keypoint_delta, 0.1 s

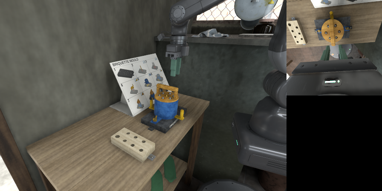R 141 175 643, -1 100 0, 61 0 79, 28. Camera 418, 0 41 91, 100 0 0

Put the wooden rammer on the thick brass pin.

R525485487481500474520500525
